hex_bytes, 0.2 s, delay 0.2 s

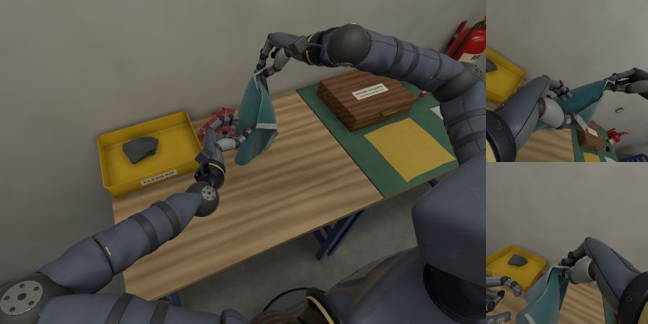R 40 413 576, -50 86 12, -40 -35 85, 0, tips 13 34 126, 25 48 125, 6 51 127, -10 43 56, -22 42 51. L -12 508 480, 76 9 65, 65 0 -76, 32, tips 15 -23 124, 24 -71 125, 6 -70 125, -10 -40 66, -21 -39 59. Base. Camera 875, -1 81 59, 100 1 0

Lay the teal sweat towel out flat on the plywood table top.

800800800800800800FFF8008008008008008008008008008008008008008008007EA87A87C800800800A94800800800800800800800800800800800800800800800800800800
